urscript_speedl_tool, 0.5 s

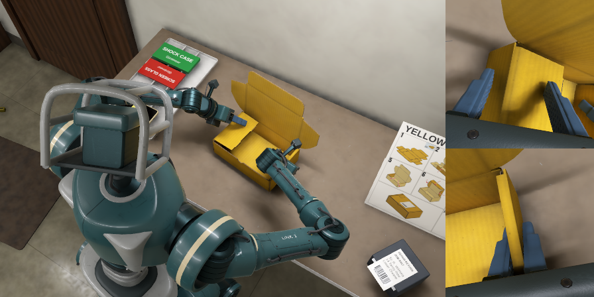R 163 1332 774, 36 84 41, 75 0 -66, 9. L -3 1285 927, 66 74 15, 66 -47 -58, 60. Base. Camera 1366, -3 84 54, 100 4 0

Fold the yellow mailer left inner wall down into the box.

speedl(in_tool([0.000, 0.000, 0.000, 0.00, 0.00, 0.00]), a=5) # right
rq_move(255) # right
speedl(in_tool([-0.008, 0.010, 0.011, 0.13, 0.00, 0.08]), a=5) # left
rq_move(117) # left
set_base([0.000, 0.000, 0.000])
